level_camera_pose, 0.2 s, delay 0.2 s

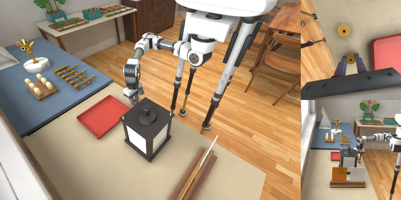R -100 646 625, 0 100 0, -62 0 -78, 26. Base. Camera 662, 0 71 70, 100 1 0
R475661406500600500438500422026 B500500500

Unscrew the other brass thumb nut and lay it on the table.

R475662406500600500437500422045
